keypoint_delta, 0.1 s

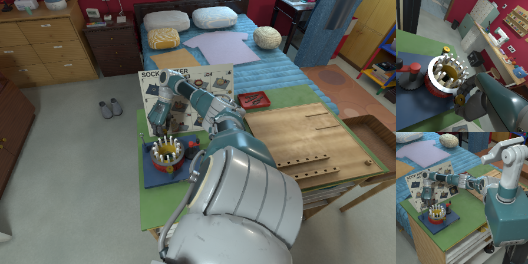R -144 643 538, -1 100 0, -49 -1 -87, 22, tips 15 27 124, 24 64 126, 6 65 126, -10 40 66, -22 39 60. Base. Head -70 50. Camera 742, 0 77 64, 100 0 0

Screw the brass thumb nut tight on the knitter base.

R500500500498500497503500504t500499500i500499500m500498499r500500500l500500500 B500500500
